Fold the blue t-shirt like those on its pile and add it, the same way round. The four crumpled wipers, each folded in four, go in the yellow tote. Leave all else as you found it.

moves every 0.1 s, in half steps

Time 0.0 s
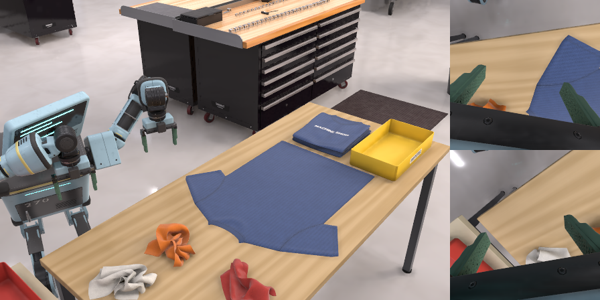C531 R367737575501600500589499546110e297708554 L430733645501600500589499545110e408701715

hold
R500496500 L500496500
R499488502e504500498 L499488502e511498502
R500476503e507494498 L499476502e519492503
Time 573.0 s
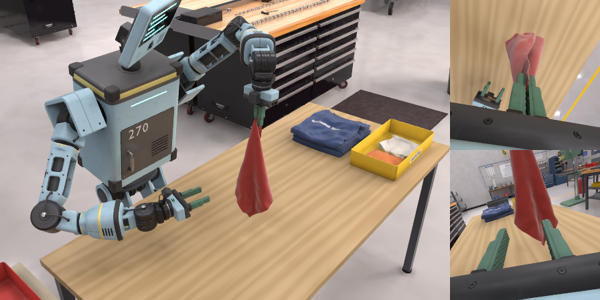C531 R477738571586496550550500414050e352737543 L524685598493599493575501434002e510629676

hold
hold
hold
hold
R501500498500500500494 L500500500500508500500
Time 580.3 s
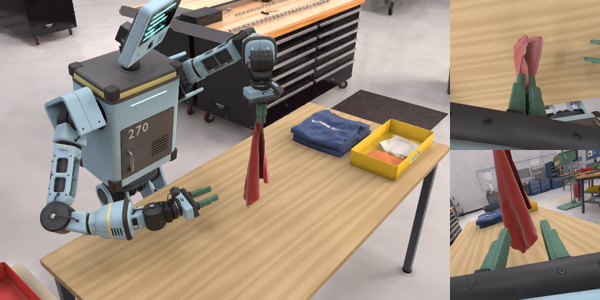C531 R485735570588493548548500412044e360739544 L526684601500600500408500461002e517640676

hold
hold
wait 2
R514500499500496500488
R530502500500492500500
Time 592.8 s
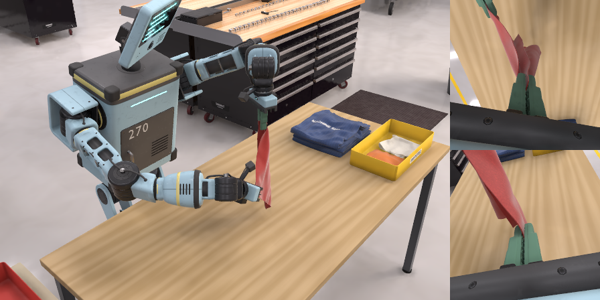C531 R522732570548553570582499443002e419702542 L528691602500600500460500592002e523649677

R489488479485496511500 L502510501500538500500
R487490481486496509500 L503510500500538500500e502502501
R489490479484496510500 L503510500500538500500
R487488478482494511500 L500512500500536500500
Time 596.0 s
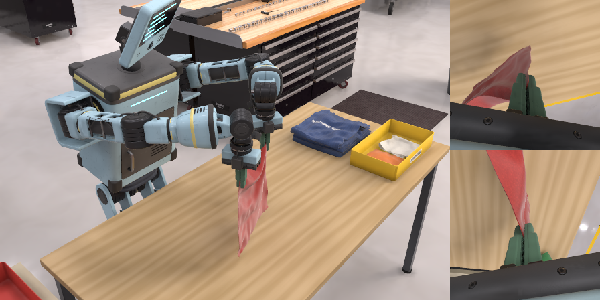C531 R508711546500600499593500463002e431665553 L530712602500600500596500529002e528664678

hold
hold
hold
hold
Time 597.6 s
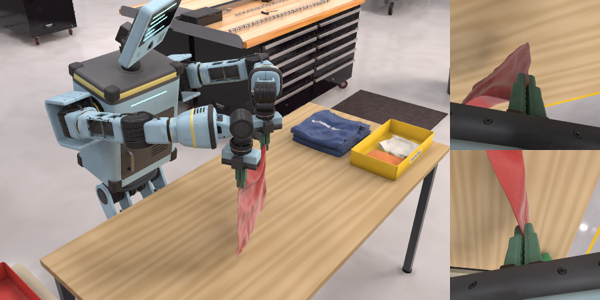C531 R508711546500600499593500463002e431665553 L530712602500600500596500529002e528664678

hold
hold
R493508499 L496508505500504500500
R486518498 L491516511500506500500
R476530500500500497500 L481526515498508499500
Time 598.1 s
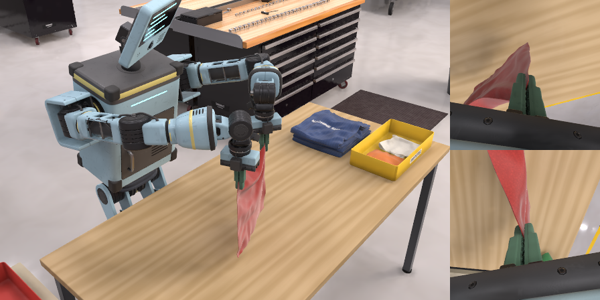C531 R506713546500600499593500463002e429666551 L529713603500600500596500526002e528665679

R468534506500500494500 L473532516498508496500
R461532508500500494500 L467532516498508493500
R460530512500500494500 L461530517498506493500
R458530514498500493500 L460530515497506495500
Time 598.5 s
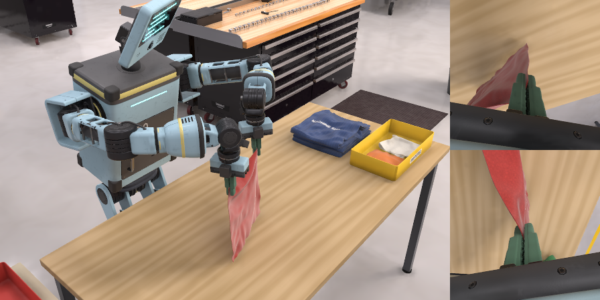C531 R499720547504600498593495463002e420667541 L522720607505600498598496521002e530667683

R460530515498498493500 L460532515498506496500e504504511
R460530515 L463532515498506496500
R461532514498500496500 L463530515500506494500
R461532514e466502478 L461530514498508496500
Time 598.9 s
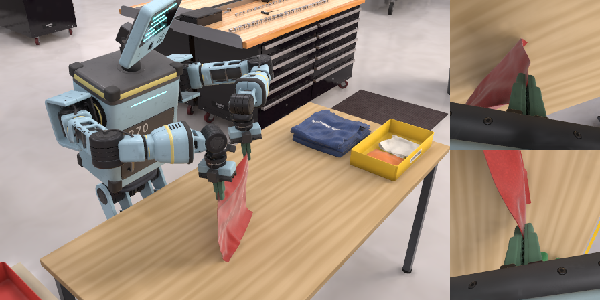C531 R490727551509600497593491464002e411670534 L514727610508600496598492517002e530669685

R461532514500500497500 L461534514500508497500
R463532515500500497500 L463534515500508497500
R463534515500500497500 L463534515500508497500
R461534514498500496500 L463534515500508497500
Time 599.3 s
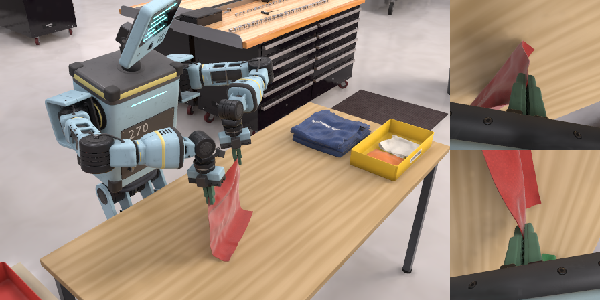C531 R482734554511599496592488464002e404671530 L506734613511599495599490512002e531671685

R461534514 L461534514500508497500
R461532514 L460532512500508497500
R461532514 L461532514500508500500
R461534514502500501500 L460534515502506501500
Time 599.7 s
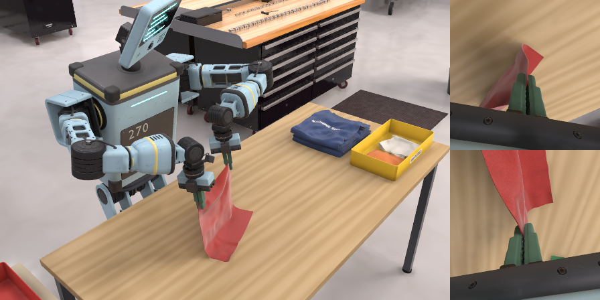C531 R474741557512599495592487464002e399674527 L497741616512599495599488506002e531675683

R460534515 L460534515503506503500
R460532515500500503500 L460532515502506504500
R460532515502500504500 L460532515502506504500e498512487
R460532515502500504500 L460532515502506504500
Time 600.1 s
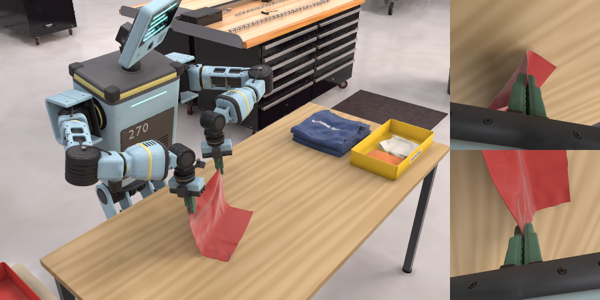C531 R465748561510599496592489463002e395677525 L489748620510599496600490501002e530679680

R461530514502500504500 L461532514503506503500
R468526512 L468526512502504501500
R476518509 L478518510500504503500
R488510505 L489508504
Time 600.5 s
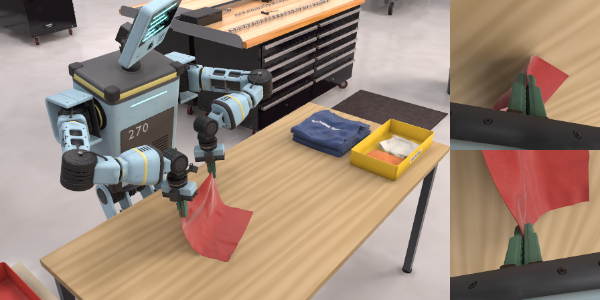C531 R459754563509600497593491463002e392680524 L482754622508600496600492498002e530682677

L496504502
hold
L500500500
hold
hold
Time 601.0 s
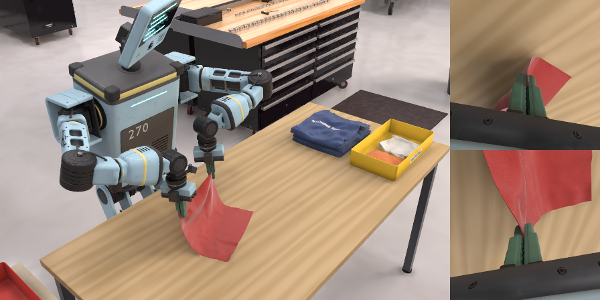C531 R458754563508600497593491463002e391680524 L482754623507600496600493498002e530682677

hold
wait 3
R507504495502498504500 L507504498502498504500
R516508490502498510500 L515508495503498508500
R526512488505498515500e536500513 L524514491507498514500
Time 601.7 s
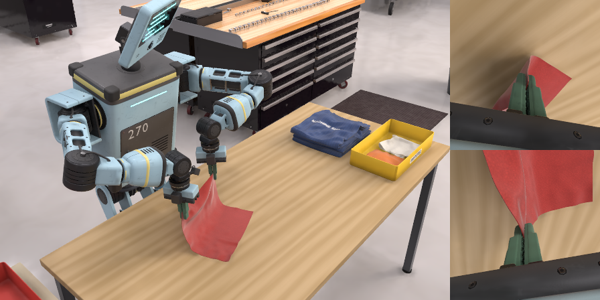C531 R460756562504600499593496464002e393681524 L484756622503600498600497498002e530683679

R533516487507496517500 L531518490508498518500
R536520484507496517500 L532520488507496519500
R533522484505496515500 L531520490507496519500
R533524484504498514500 L531522490507494517500
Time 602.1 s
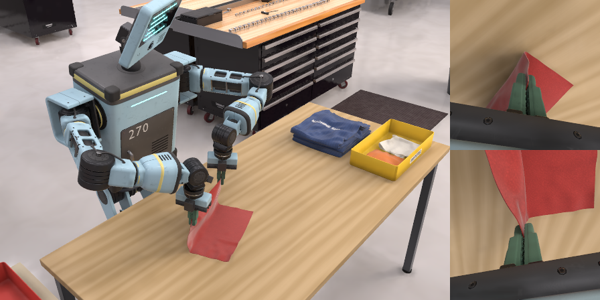C531 R468760559491600503594509467002e403683528 L490760619489599504599511502002e531686682

R536524484504498511500 L532524488505492512500
R534526482502500510500 L532526488506492511500
R534526482501500508500 L531526490506492511500
R533528484503500508500 L529526488505490510500
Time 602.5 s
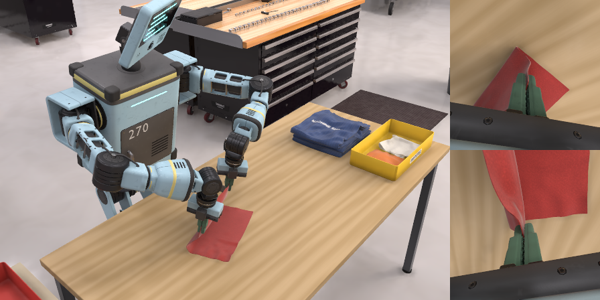C531 R475765555484599506593517467002e411687533 L497765617480598508598519509002e530690682

R533528484503500508500 L528528490505490510500
R530528484501500508500 L528528490506492511500
R529528485501500508500 L526528491506492511500
R528530487502500507500 L526528491505490510500
